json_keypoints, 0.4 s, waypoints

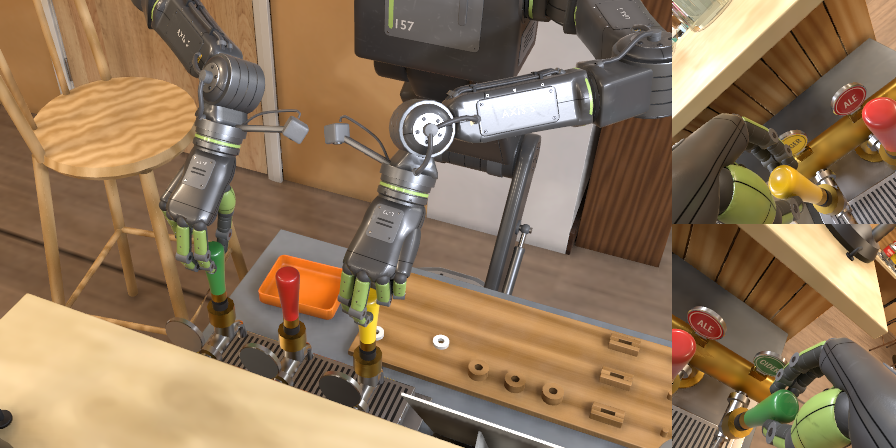R 627 -109 252, 0 -1 -100, 100 -5 0, 21, tips 16 29 124, 24 65 125, 6 65 126, -10 41 57, -21 40 53. L 625 110 252, 0 -1 -100, -100 5 0, 22, tips 14 -29 124, 24 -66 125, 6 -66 125, -10 -42 57, -22 -41 52. Base. Camera 1284 385 985, -69 -33 -65, -42 91 -2
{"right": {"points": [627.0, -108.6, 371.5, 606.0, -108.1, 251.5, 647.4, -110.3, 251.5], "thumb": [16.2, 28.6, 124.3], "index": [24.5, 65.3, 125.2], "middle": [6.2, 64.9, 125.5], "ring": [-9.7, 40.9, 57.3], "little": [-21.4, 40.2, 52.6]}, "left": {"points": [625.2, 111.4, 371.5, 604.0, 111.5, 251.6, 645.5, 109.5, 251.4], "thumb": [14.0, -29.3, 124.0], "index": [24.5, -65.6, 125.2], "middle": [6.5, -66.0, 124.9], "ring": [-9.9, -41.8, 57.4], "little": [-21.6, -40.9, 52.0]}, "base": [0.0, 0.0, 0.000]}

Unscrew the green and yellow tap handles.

{"right": {"points": [626.8, -110.6, 371.4, 616.0, -118.3, 251.3, 637.6, -102.7, 251.4], "thumb": [18.3, 59.4, 112.4], "index": [22.1, 50.6, 120.4], "middle": [5.7, 48.9, 118.6], "ring": [-9.8, 41.2, 56.7], "little": [-21.2, 40.9, 52.0]}, "left": {"points": [625.8, 109.7, 372.4, 614.9, 101.7, 252.4, 636.3, 117.4, 252.4], "thumb": [19.0, -59.3, 112.0], "index": [21.8, -50.2, 120.3], "middle": [5.7, -51.2, 119.0], "ring": [-9.9, -42.8, 55.4], "little": [-21.2, -41.0, 51.8]}, "base": [0.0, 0.1, 0.000]}
